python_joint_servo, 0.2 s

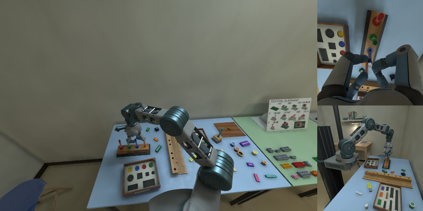R joints 36 -88 45 69 0 66 85, 493 287 913, 0 0 -100, 84 -54 0, 21, tips 0 -20 157, 21 0 124, 0 20 157, -21 0 125. Torso joints 585. Base. Camera 26 157 1570, 79 -6 -61, -8 -100 0
arm.servo_j([0.631, -1.540, 0.784, 1.199, -0.003, 1.159, 1.477])
arm.gripper.move(0.021)
arm.move_thumb(0.000, -0.020, 0.157)
arm.move_index(0.021, 0.000, 0.124)
arm.move_middle(0.000, 0.020, 0.157)
arm.move_ring(-0.021, 0.000, 0.125)
torso.move(0.585)
base.move(0.000, 0.000, 0.000)

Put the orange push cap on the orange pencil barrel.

arm.servo_j([0.624, -1.532, 0.735, 1.198, -0.003, 1.208, 1.467])
arm.gripper.move(0.022)
arm.move_thumb(0.000, -0.021, 0.157)
arm.move_index(0.021, 0.000, 0.125)
arm.move_middle(0.000, 0.020, 0.158)
